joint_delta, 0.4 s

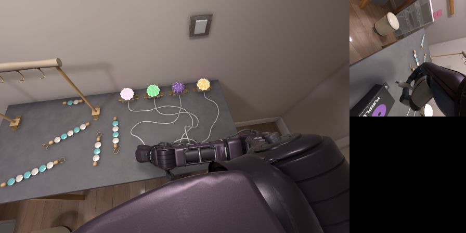R joints 14 32 -72 116 -3 -57 -4, 322 1 875, 44 -21 -87, 27 96 -10, 2, tips 15 27 90, 15 47 92, 5 37 53, -8 36 47, -18 35 43. Torso joints 829. Base. Head -24 62. Camera 109 -28 1531, 44 -19 -88, -40 -91 0

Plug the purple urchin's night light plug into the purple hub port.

R392515520507186514593498t501507497i501494497m500500500r500500500l500500500 B500500500
